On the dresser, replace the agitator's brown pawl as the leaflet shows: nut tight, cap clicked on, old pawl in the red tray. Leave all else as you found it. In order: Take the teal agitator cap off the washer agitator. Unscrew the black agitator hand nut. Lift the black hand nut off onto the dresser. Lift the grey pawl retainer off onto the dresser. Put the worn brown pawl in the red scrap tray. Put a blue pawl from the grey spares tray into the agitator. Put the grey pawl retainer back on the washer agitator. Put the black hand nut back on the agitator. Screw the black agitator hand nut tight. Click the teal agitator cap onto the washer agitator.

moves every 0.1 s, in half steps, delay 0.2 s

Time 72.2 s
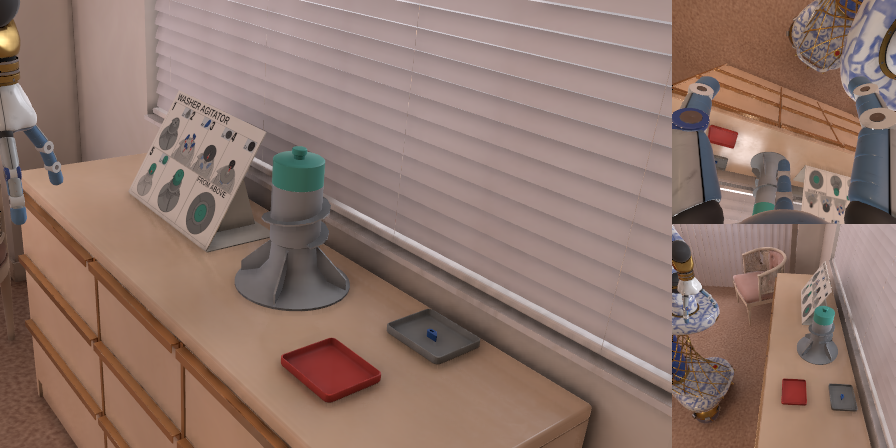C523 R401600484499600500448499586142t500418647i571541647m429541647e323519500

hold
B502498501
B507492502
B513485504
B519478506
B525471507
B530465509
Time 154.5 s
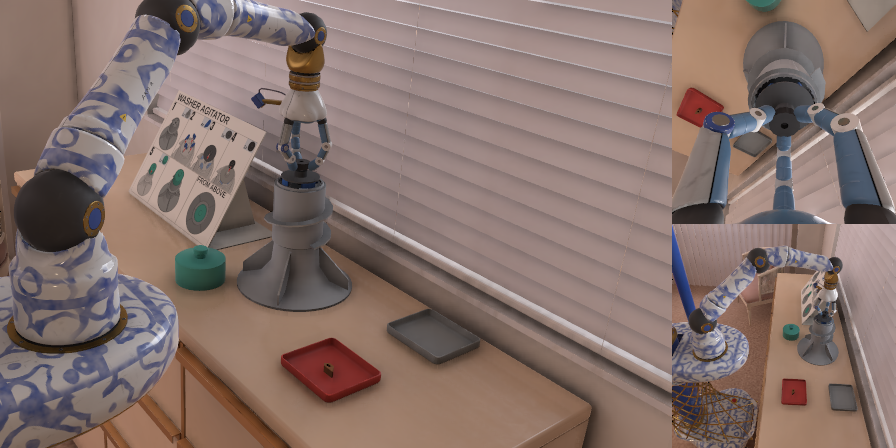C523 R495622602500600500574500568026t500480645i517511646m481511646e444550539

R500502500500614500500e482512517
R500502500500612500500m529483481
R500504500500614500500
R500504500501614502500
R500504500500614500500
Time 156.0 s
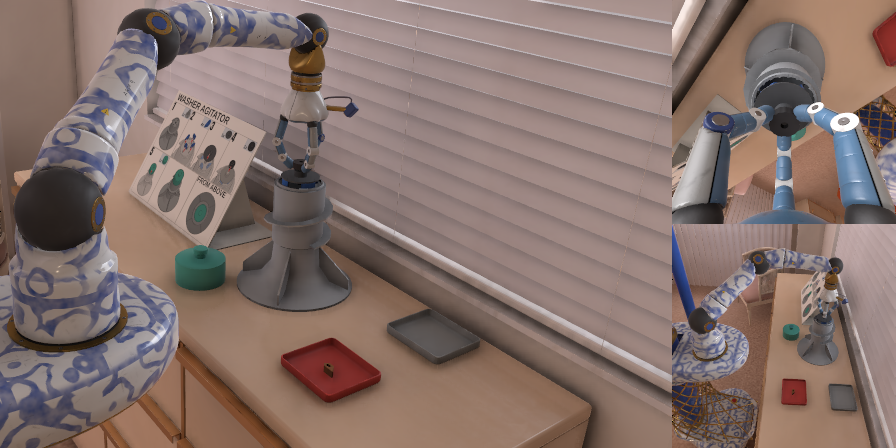C523 R495622602500600500442500418025t500480645i518511646m481511646e434558548

hold
R498502501498496501500t499515492i479491489m523487486
R498500501t500505498i492497497m508495497
Rt500499500i501500500m500500501
Rt500499500m499501500
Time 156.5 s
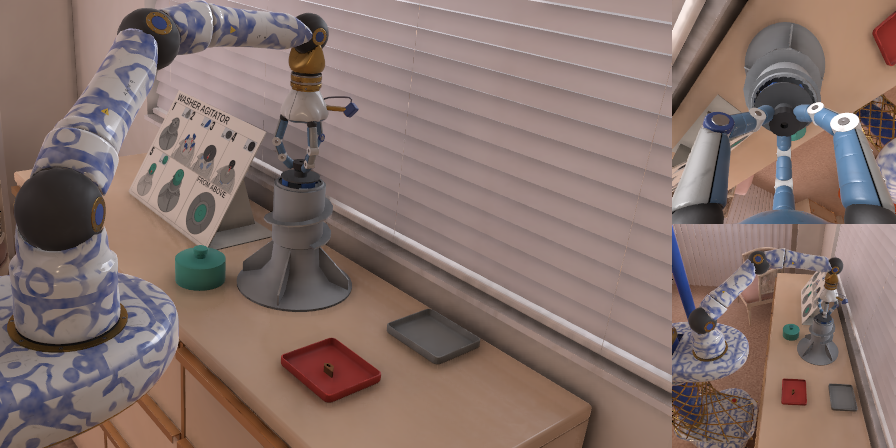C523 R495622602500600500442500418026t500480645i518511646m481511646e435558548

Rt500499500i501501500m499501500
R500502500500492500500t500499499i501501499m498501499
R499500498500452500500t500497500i502502500m497502500
R498498499500410500500t500497500i502502500e504490493
R500496500502394499500i502502500
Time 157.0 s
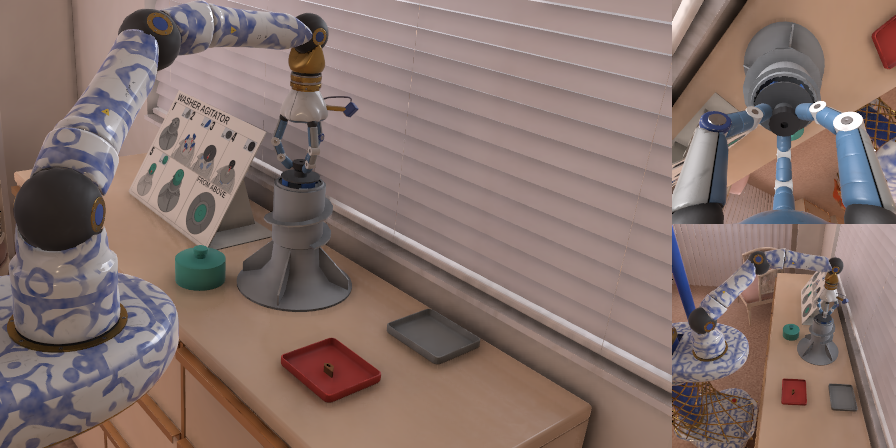C523 R495623602500600500450500414032t500476646i521512646m479512646e435558548

R500498500502392499500i502501500m498501500
R499498498500390500500t500499500
R500498500499390498500i502500500
R500498500499392498500t500498501i501501501
R500498500500392500500e510494491
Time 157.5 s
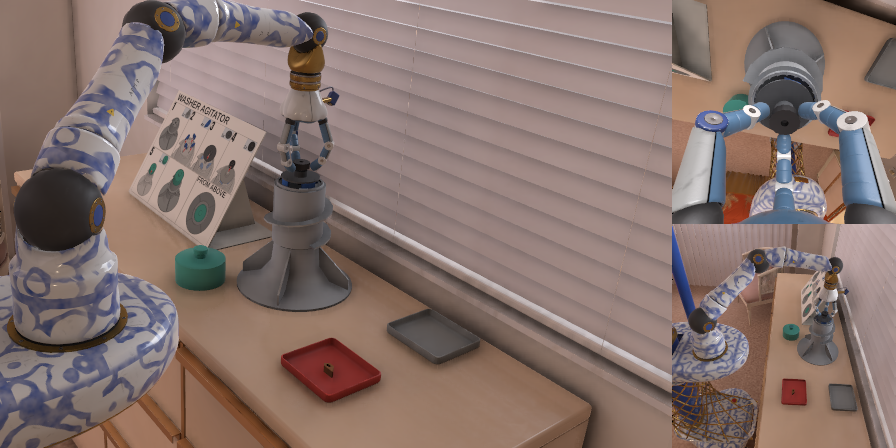C523 R495622602500600500547500412038t500473646i523514646m476514646e437554545

R502498499500390500500
R500500500500390500500
R500498500500392500500
R500500500500390500500
R500500500500390500500
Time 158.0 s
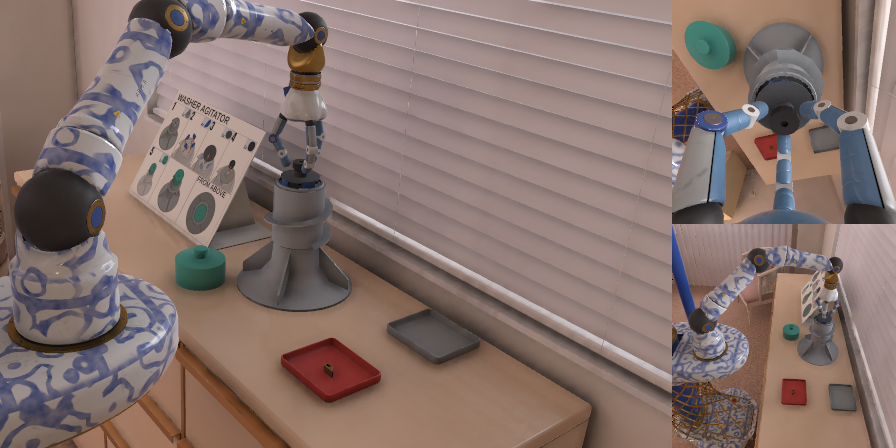C523 R495622602500600500600500497041t500471647i524515647m476514646e440552542

R501498498499392498500
R500498500499390498500
R500500500500390500500e511498493
R500500500500392500500
R500498500498392501500
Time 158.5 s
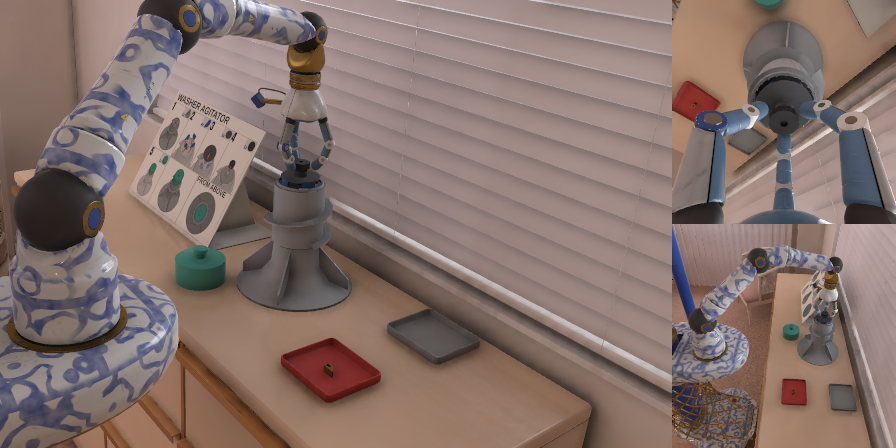C523 R495622602500600500552500585041t500471647i524515647m476514646e445549539

R500498500498390499500
R500500500499390498500
R499500498500390500500
R501500498500392500500
R502500499500392500500
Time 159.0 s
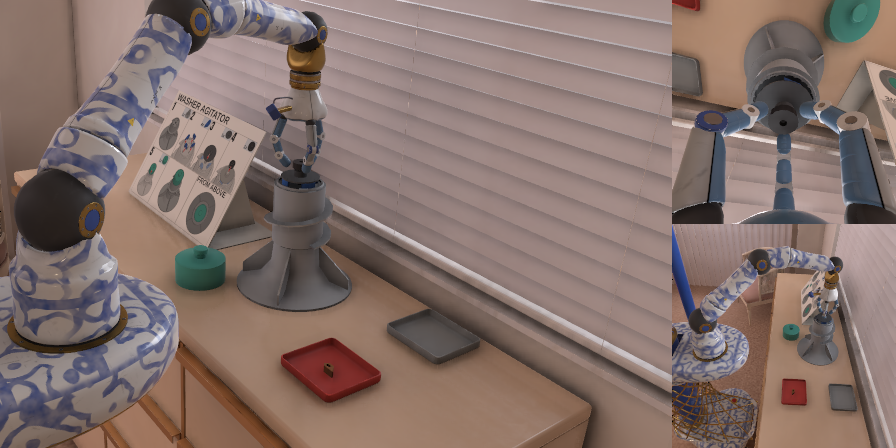C523 R495622602500600500451500587041t500471647i524515647m476514646e448548536

R500498500500392500500
R500498500499390498500
R500498500499398498500e509496493
R500500500500438500500
hold
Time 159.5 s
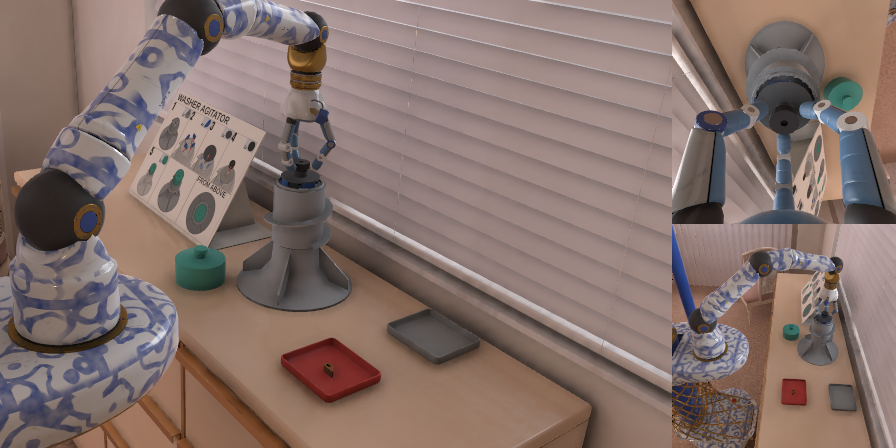C523 R495622602500600500400500502041t500471647i524515647m476514646e453548533

R500500500500498500500
hold
hold
hold
R501500498500498500500t500505500i495497500m504498500
hold
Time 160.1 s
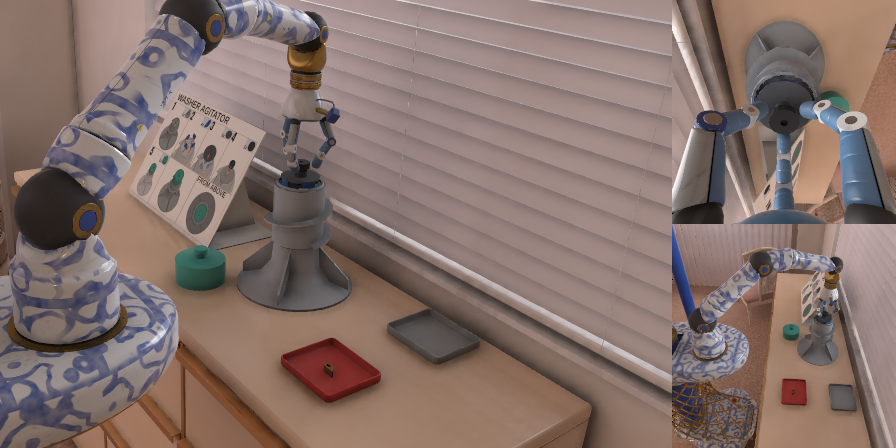C523 R495622602500600500401500484041t500471647i524515647m476514646e454548533

Rt500505500i495497500m504498500
Rt500505500i495497500m504498500
Rt500505500i495497500m504498500
Rt500503499i495497498m504498499
Rt500511495i486491492m513492493
R499500498500508500500t500518490i477486485m522487486
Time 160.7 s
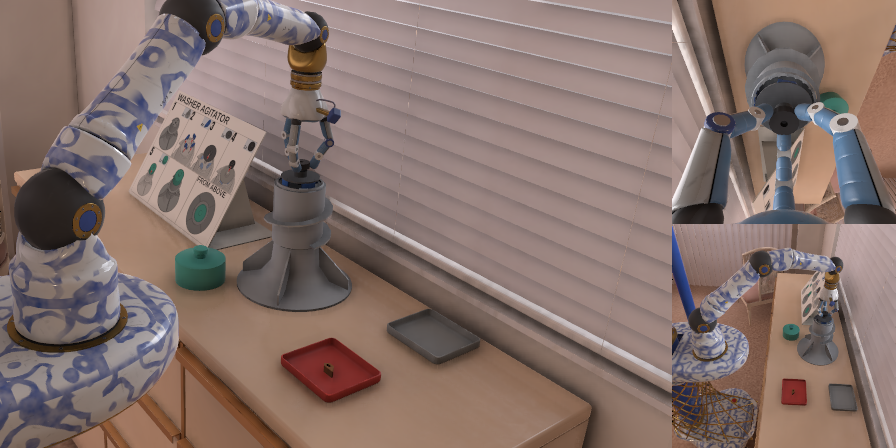C523 R495622602500600500401500483029t500478647i519511648m480512647e454548533

R499502498500548500500t500521488i474485482m526485483
R500502500500592500500t500520489i474486483
R500502500501612502500t500521489i473486482m526484483
R500502500501616502500i472486481m527483482
R500502500500618500500
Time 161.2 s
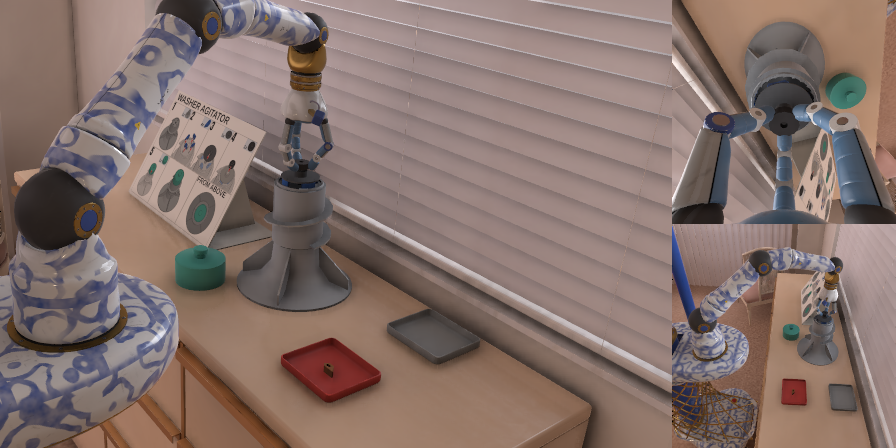C523 R495623602500600500405500530025t500480646i518509646m482512646e453548533

R500502500500616500500i471486481e477504515
R500502500500616500500
R500502500500616500500
R502502499501616502500
R502502499501616502500
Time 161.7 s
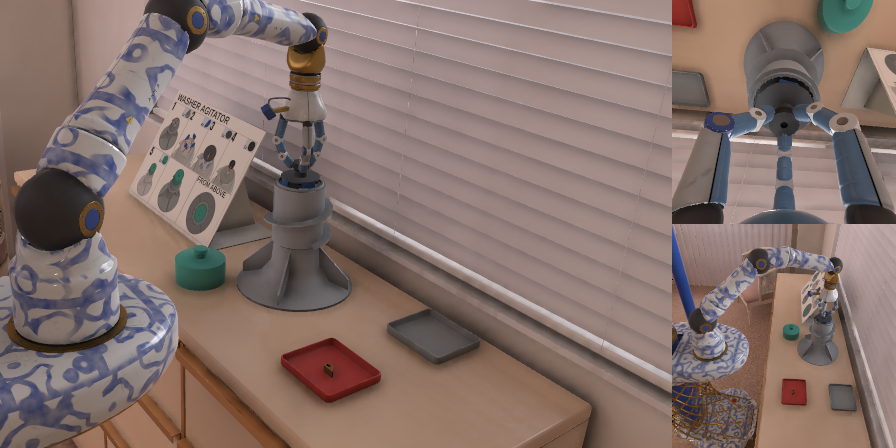C523 R495623602500600500486500599025t500480646i518509646m481512646e448548537

R502502499500616500500
R502502499500616500500i471487481m526483482
R501502498500616500500e481510515
R501502498500616500500
R501502498501616502500
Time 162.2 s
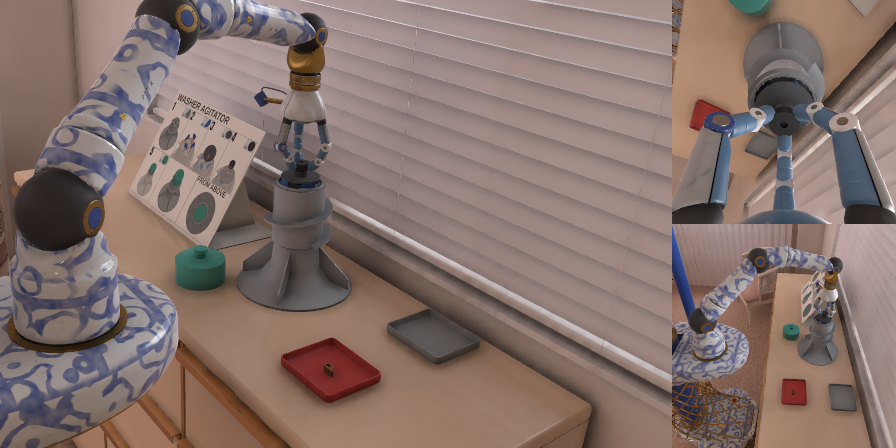C523 R495623602500600500583500556025t500480646i518510646m482512645e444550539

R501502498501616502500
R499502498500616500500i470488481m526482483
R499504498500616500500
R499504496500616500500e481512515
R499504496500616500500
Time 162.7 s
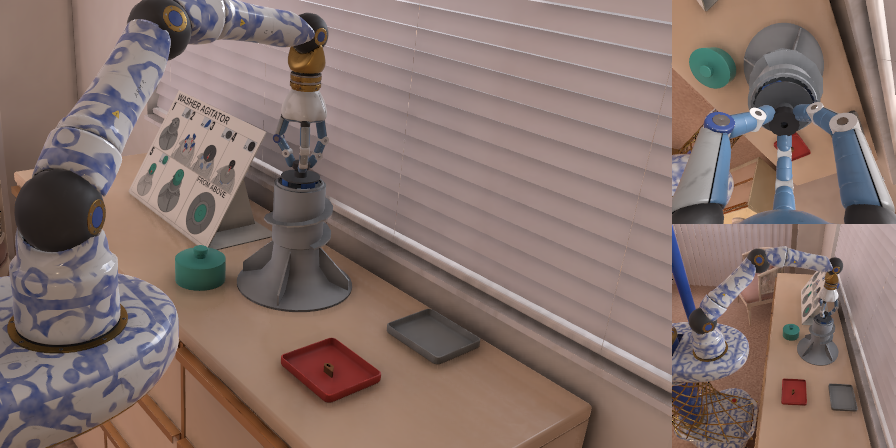C523 R495623602500600500587500450025t500480646i518510646m481511645e440552543

R498504499501614502500
R498504499501614502500
R498504499498616501500
R498504499498608501500e486518516
R496504501501566502500
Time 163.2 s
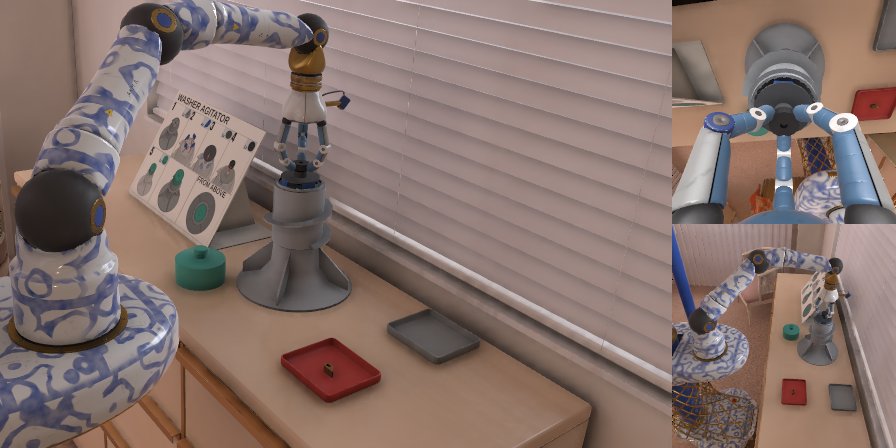C523 R495623602500600500494500400025t500480646i517510646m481511645e436555546

R496504501500522500500
hold
hold
hold
R498502501t500516492i477490487m521487488
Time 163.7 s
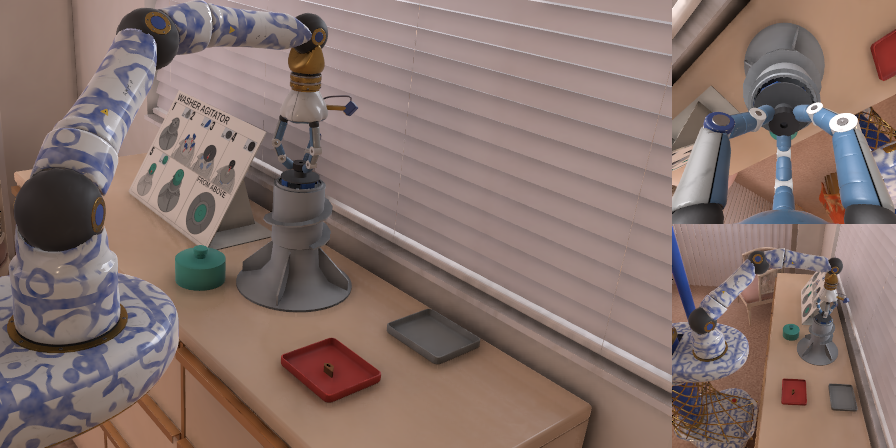C523 R495623602500600500454500411025t500480646i517510646m481511645e434558548

R496500501500496500500t500506498i492497497m507495497
Rt500499500i501500500m500500501
Rt500499500i501500500m499500500
R498502501t500499500i501501500m499501500
R498502501501490502500t500499499i501501499m498501499
R500500500500450500500t500496499i502502499m496502499
R500500500500408500500i502502499m497501500
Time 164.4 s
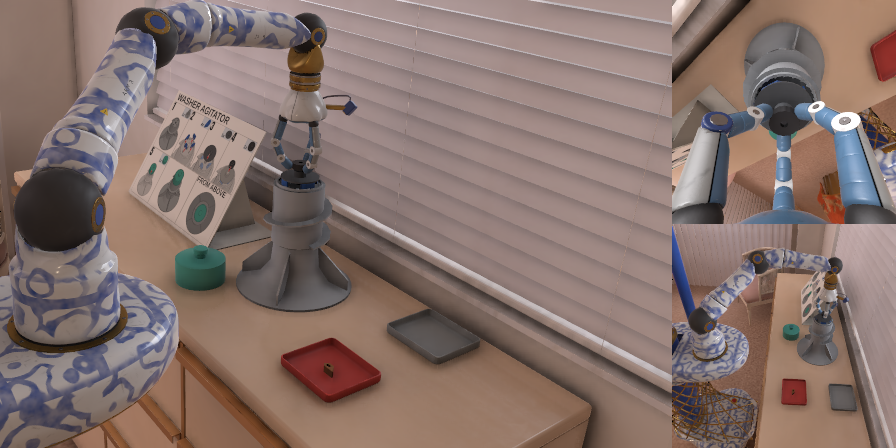C523 R495622602501600500455500411030t500477646i520511647m479512646e434557548

R500498500500388500500t500498500m499501500
R502498499500384500500i503501501
R500498500500386500500t500499501m500501501
R499498498500386500500i502501501m499501501e508490492
R500498500500384500500t500499501
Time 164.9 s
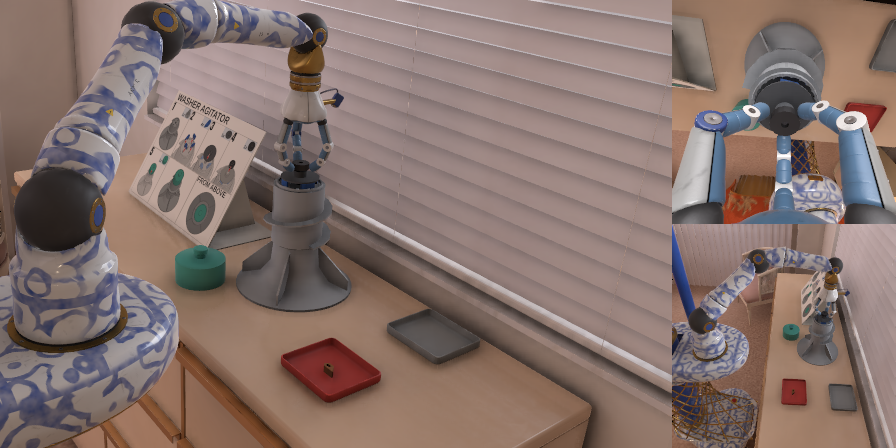C523 R495623602500600500535500406037t500474645i523513646m477513646e437554545

R502500499500384500500t500499500
R502500499502386499500t500499500
R500498500502386499500
R499498498499386498500
R502498499499384498500
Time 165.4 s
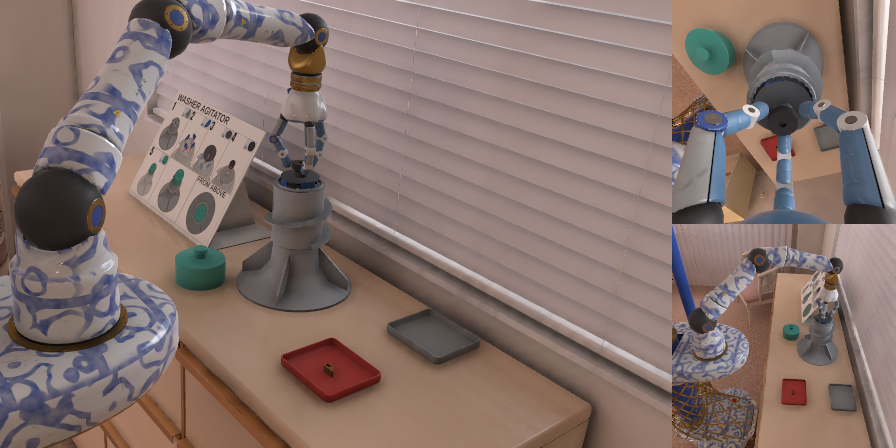C523 R495623602500600500599500490040t500472646i524514647m476514646e441551542

R500500500500384500500
R500500500500386500500e512498492
R500498500499386498500
R500498500499386498500
R501500498498386501500
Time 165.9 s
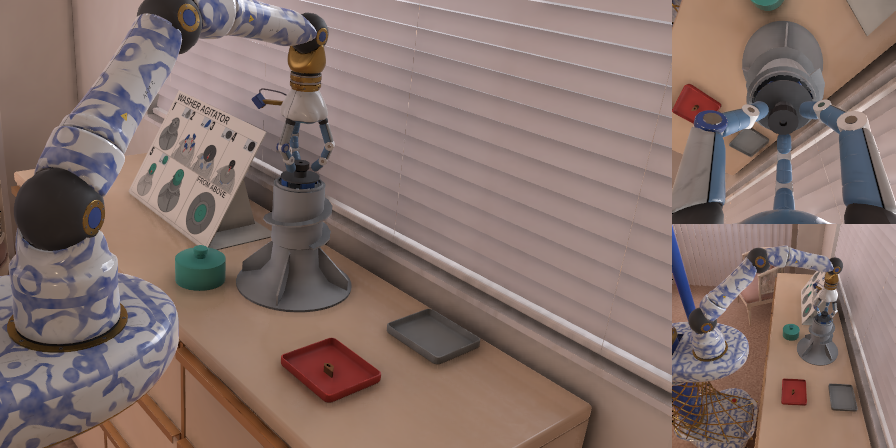C523 R495623602500600500554500584040t500472646i524514647m476514646e444549539

R500500500498386501500
R500500500500386500500
R500500500500384500500
R500500500499384498500
R500498500499394498500
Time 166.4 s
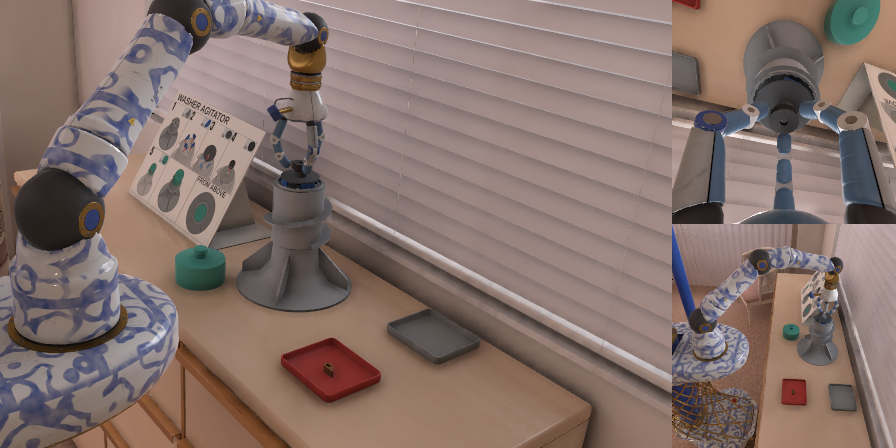C523 R495622602500600500449500586040t500472646i524514647m476514646e449548536

R499498498500434500500
R499500498500478500500
R500500500
hold
Rt500502500i497498500m502499500
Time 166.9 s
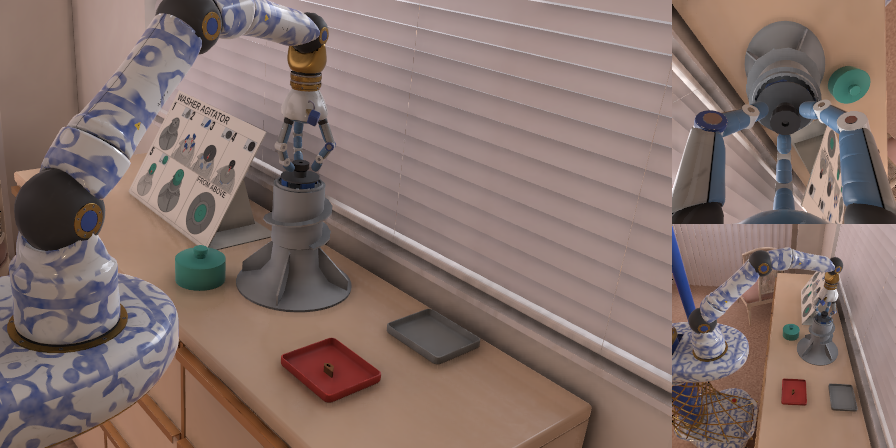C523 R495623602500600500404500529040t500472646i524514647m476514646e453548533

R498498499t500504500i496497500m504497500
R498498499500498500500t500504500i495497500e492496500
R498498499t500504500i495497500m504497500e492498502
Rt500504500i495497500m504498500
Rt500502500i498499500m501500500
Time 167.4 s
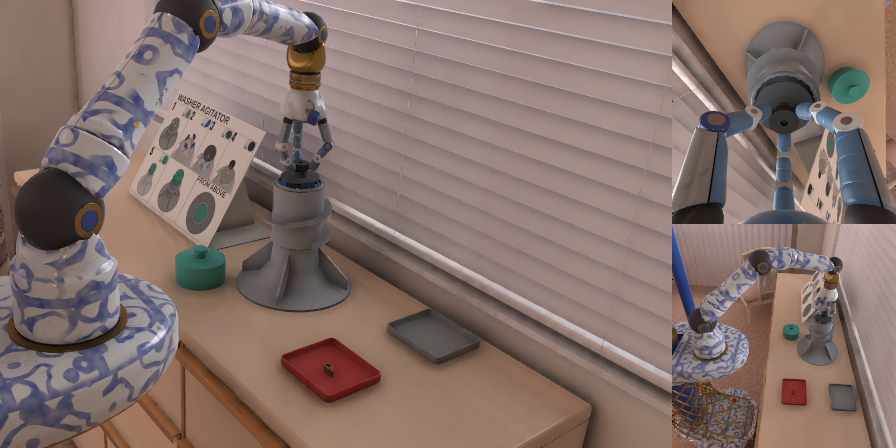C523 R495622602500600500404500528032t500475646i520512647m479512647e452547533

Rt500508497i489494495m511494495
Rt500516492i479488487m522488487
R500500500500508500500t500523488i471483480m529484481
R500502500500550500500
R499504498502594501500t500521489i472484481
R499502498502612501500
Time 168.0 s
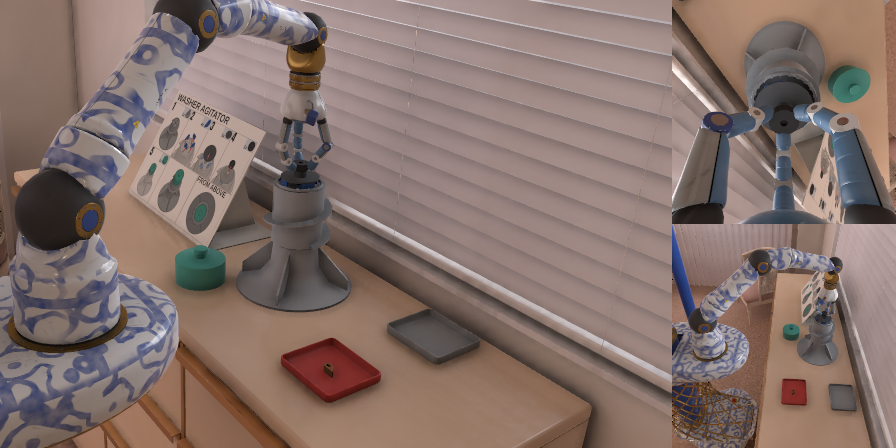C523 R495622602500600499407500536026t500479646i518510646m482510646e451547534

R500502500501614502500
R500502500498614501500
R500502500500616500500
R500504500501616502500e479506514
R499504498501616502500
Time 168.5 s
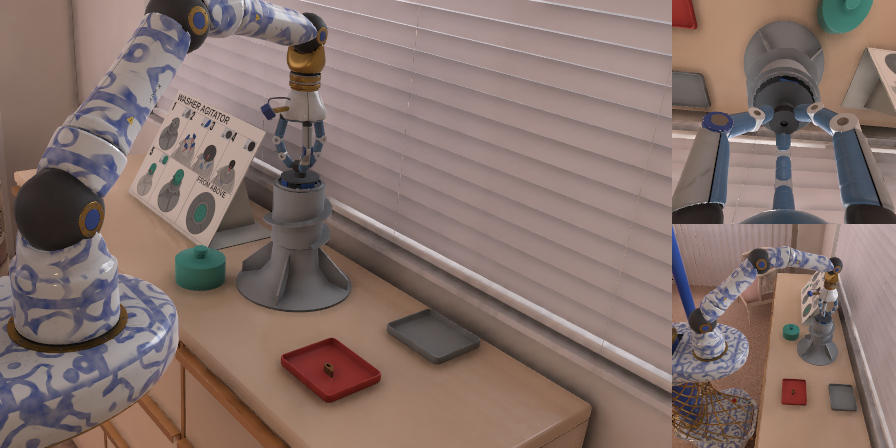C523 R495623602500600500486500599026t500479645i518510646m482510646e448548536

R498504501500616500500
R498502501500616500500
R500504500500616500500
R500504500501616502500
R498504499501616502500
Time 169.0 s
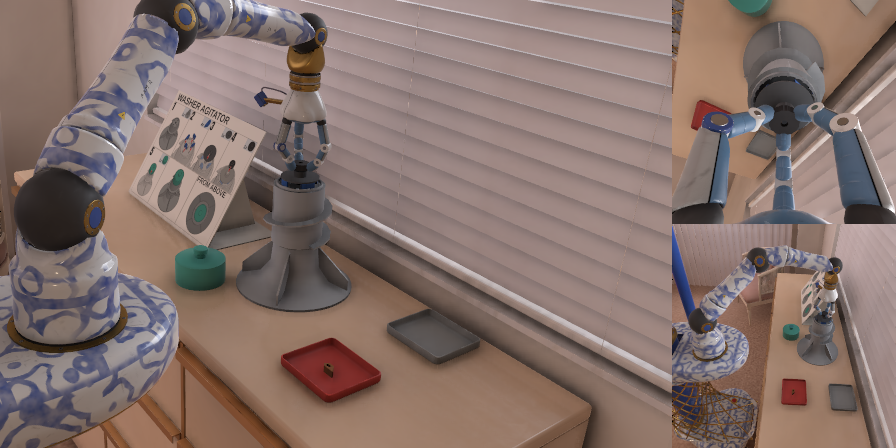C523 R495623602500600500583500556026t500479645i518510646m481510646e443549540

R498504501500614500500e480512516
R498504501500614500500t500520490m527486483
R500504500500616500500
R500504500501616502500
R498504501501616502500
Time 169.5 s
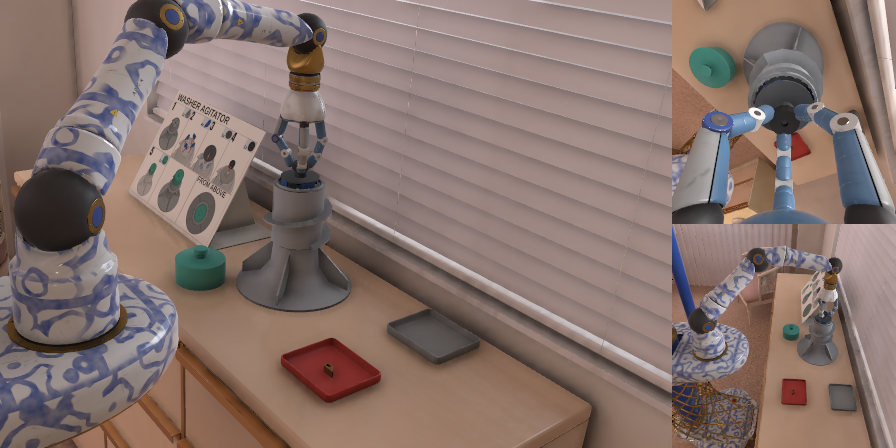C523 R495623602500600500587500450026t500479645i518510646m482510645e439552543

R498504499500616500500e481514515
R498504499500614500500
R500504500501616502500
R500504500499608502500
R499504498498568501500
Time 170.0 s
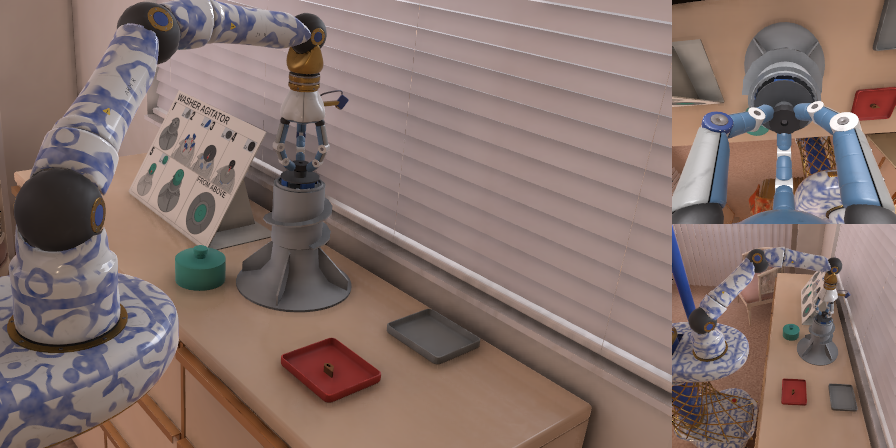C523 R495623602500600501494501400026t500479645i519510646m483510645e435555546

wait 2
Ri470485481m526487484
Rt500516493i477488487m520490489
R498502499t500505498i492496497m507496497
R498500499500498500500t500499500i501500500m499500500
Rt500499500i501501500m499501500
Rt500499500i501501500m499501500
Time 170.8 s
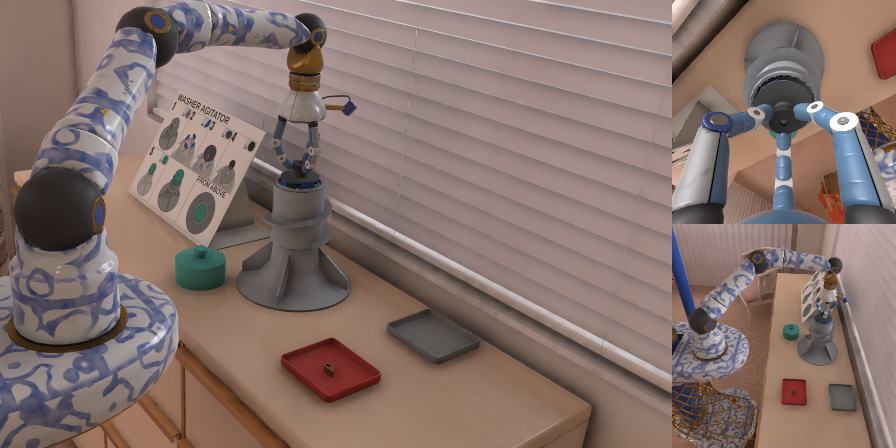C523 R495622602500600500454500411027t500478646i519509646m482510645e434557548

Rt500499500i501501500m499501500
R502500499500490500500t500497500i502502500m497502500
R502500499500450500500t500497499
R500498500500408500500t500498500i503502500e507492494
R500498500500390500500m498502500
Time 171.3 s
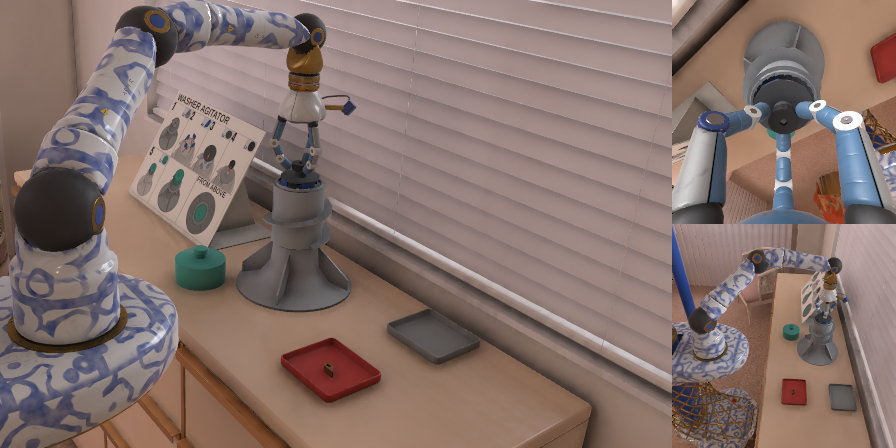C523 R495623601500600500463500407034t500474646i522511647m479511646e434557548

R500498500500386500500i502502500m498502501
R502498499500386500500
R500500500500386500500t500499501i500501500
R500500500500386500500m499500500
R501500498500384500500m499500500e509490489
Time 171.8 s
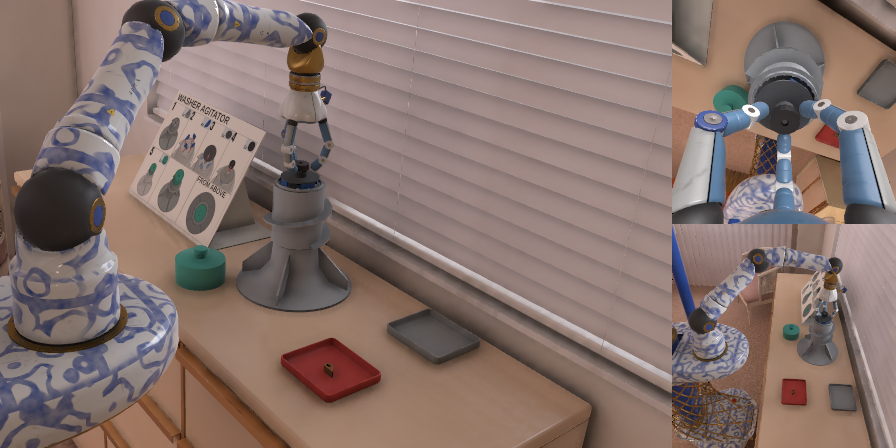C523 R495622602500600500563500422040t500472646i525514647m476514647e437554545

R500498500500384500500
R500498500500384500500
R502498499500386500500
R502500499500386500500
R500500500500386500500
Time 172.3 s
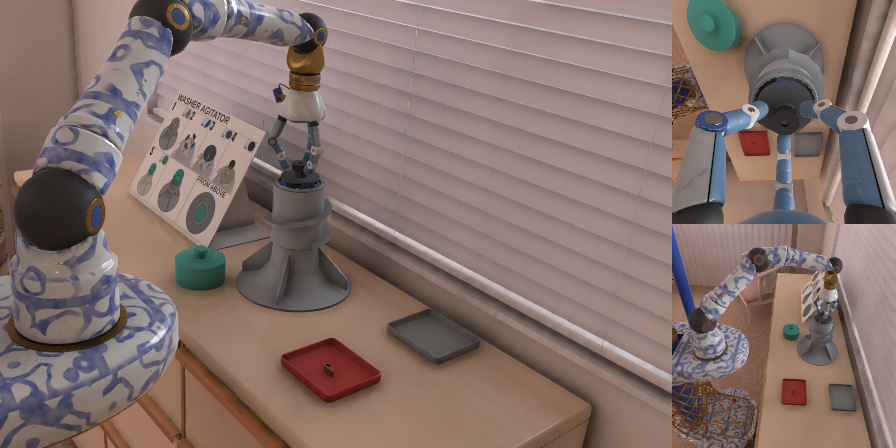C523 R495623601500600500598500522041t500471647i525514647m475514647e441551542

R499500498500386500500
R499498498500386500500
R500498500499384498500e510496491
R501500502499386498500
R500500500500386500500
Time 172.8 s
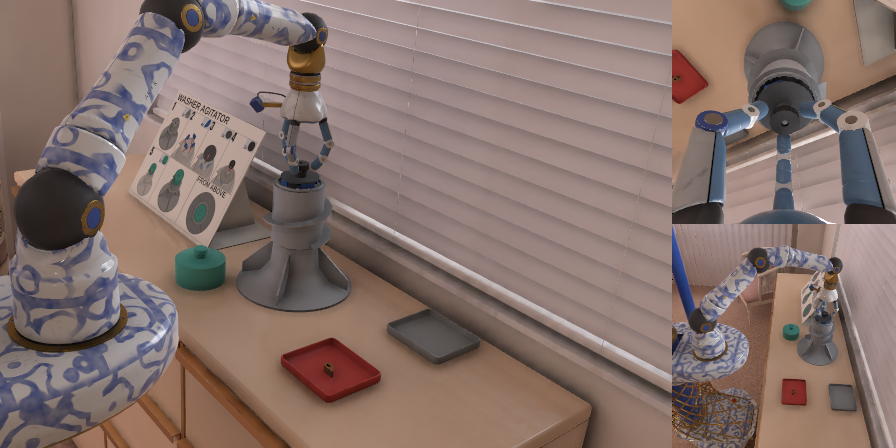C523 R495622601500600500524500597041t500471647i525514647m475514647e446548538

R500498500500386500500
R500498500500394500500
R500500500500434500500
R499500498500478500500
hold
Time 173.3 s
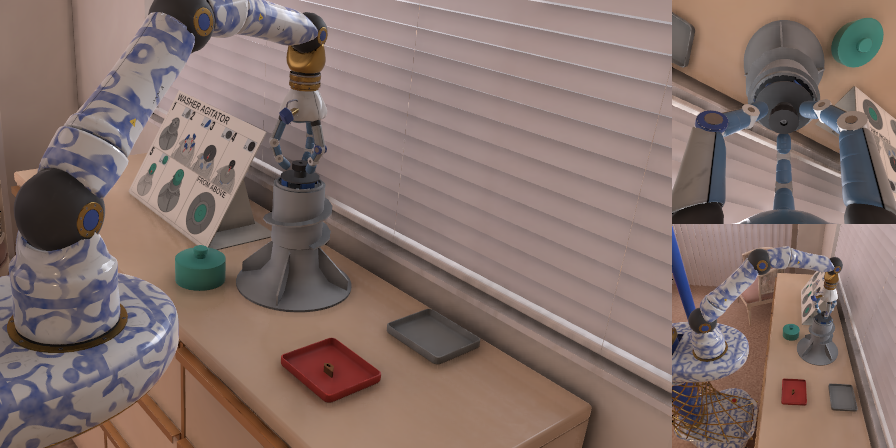C523 R495622602500600500429500571041t500471647i525514647m475514647e450548535

hold
R500500500500500500500t500504500i497498500m502499500
R498500501500498500500t500506500i495497500m504498500
Rt500506500m504498500
Rt500506500i495497500m504498500
Rt500501500i495497500m504498500
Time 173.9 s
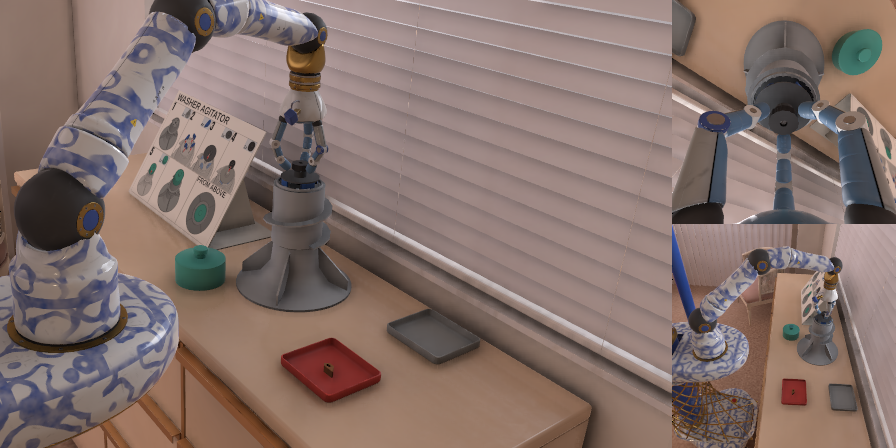C523 R494623601500600500426500567036t500475647i522513647m477513647e450547534

Ri495497500m504498500
Rt500508497i492496496m507496497
R500500500500508500500t500519491i481489488m519489489
R502502499500548500500t500528486i471484479m529483480
R500504500500588500500t500528484i469483477m531482478e483504513
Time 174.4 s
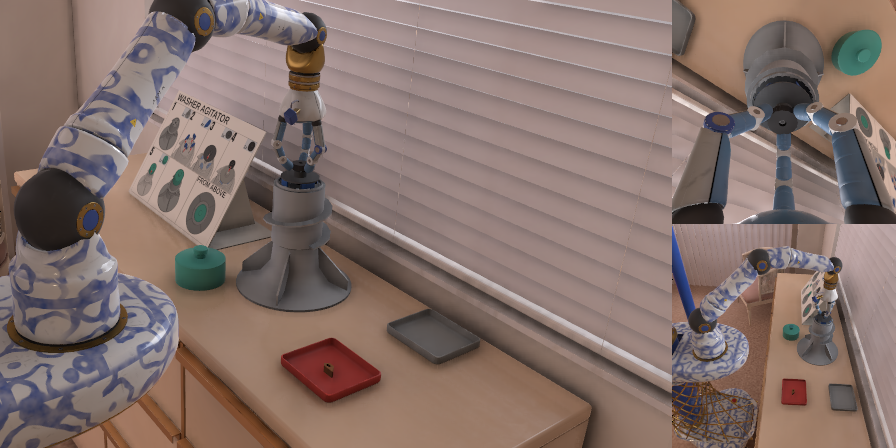C523 R494622601500600500426500568028t500478647i518510647m481511647e450547534

R500502500500606500500t500527485m530481478
R501502502501612502500i469484478
R500502500501612502500
R500502500500610500500m529480478
R500502500500610500500
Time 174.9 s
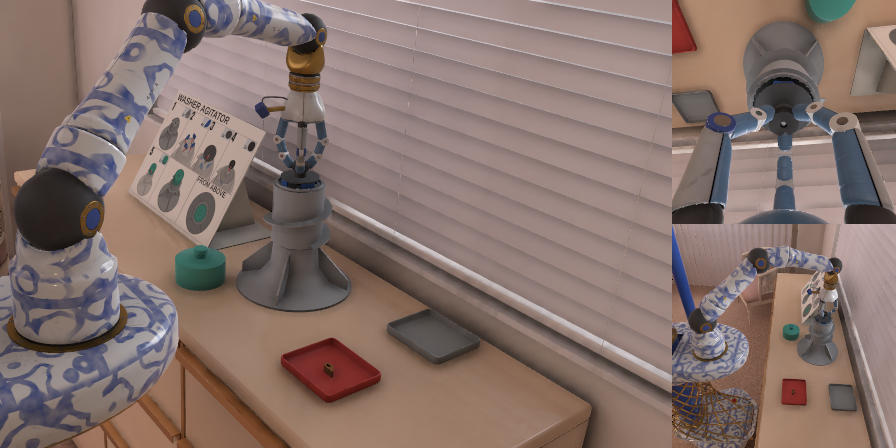C523 R494623601500600500506500600025t500480646i518509646m482512646e447548537

R500502500501612502500e481508514
R500502500501610502500
R499504498500610500500
R499504498500612500500
R499506498500610500500t500525486i468485478m529479478
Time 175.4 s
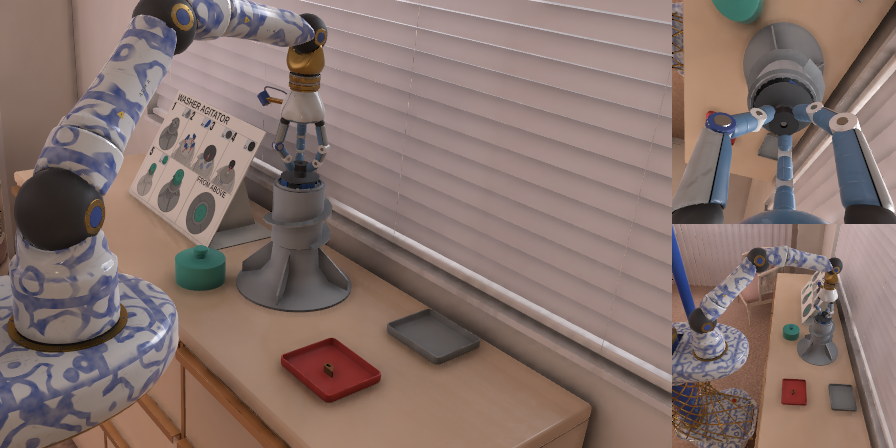C523 R494623602500600500590500543025t500480646i518509646m482512646e442550540

R499508498501610502500
R499510496501612502500
R497510497500612500500e480514516
R498508499500606500500e480516516
R498508499501582502500i467486478m527478479
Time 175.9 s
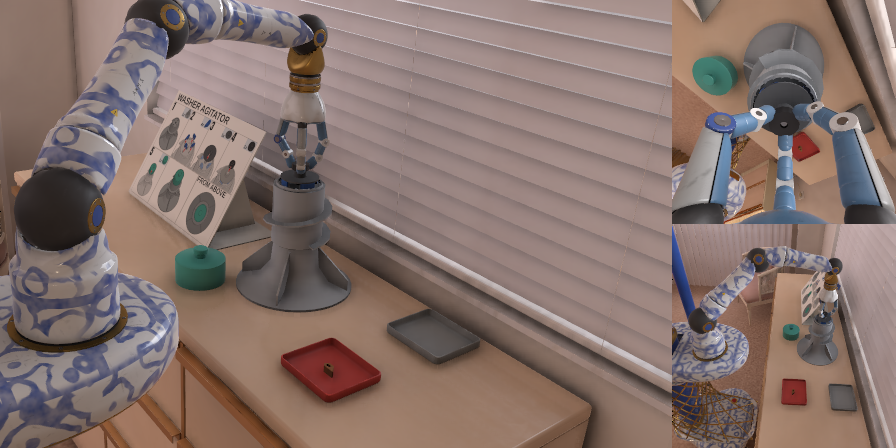C523 R495623602500600501581500442025t500480646i518509646m482512645e439552543

R498508499499552502500
R498508499498526501500i465488477m525476479
hold
Ri464490477
Rm524475480
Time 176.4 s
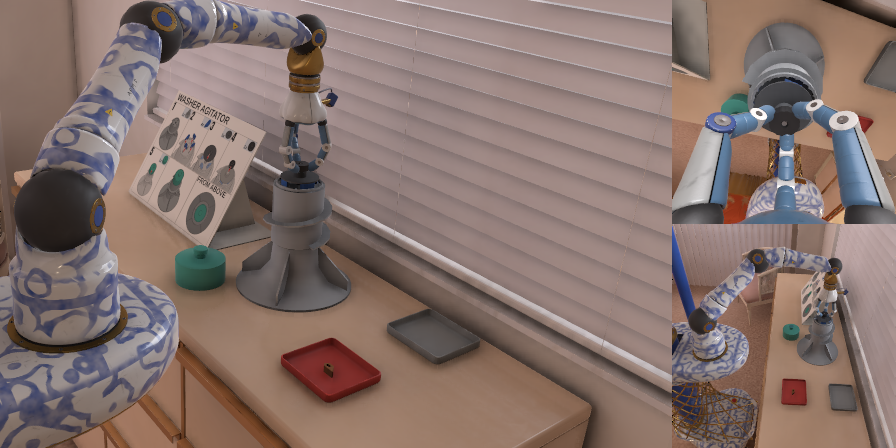C523 R495623602500600500539500408025t500480646i520507646m484513645e436555546

R498508499501506502500
R498508499501528502500
R498508499498544501500i463491477m524474479
R498508499498532501500
hold
R498508499499504502500t501525486i463492477m523473479
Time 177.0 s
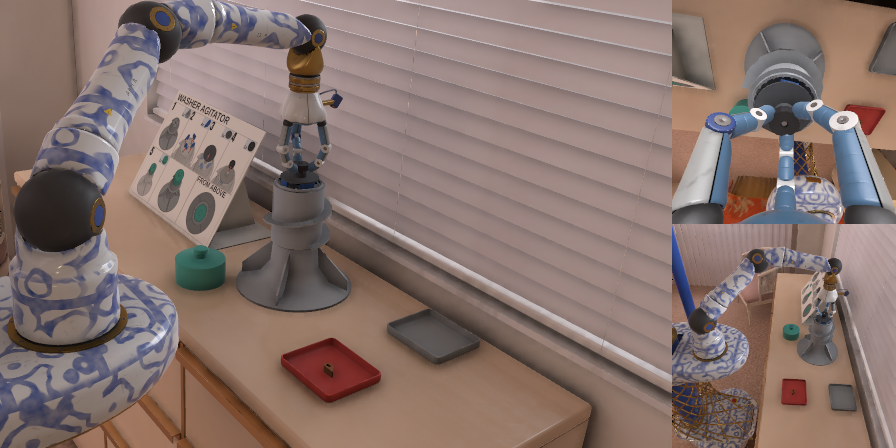C523 R495623602501600501522500402025t500480646i520507646m484513645e435555546

hold
hold
R498504501500502500500t501519491i470491483m521480485
R498500501500504500500t500507497i489498496m507492496
Rt500499500i500500501m499500500
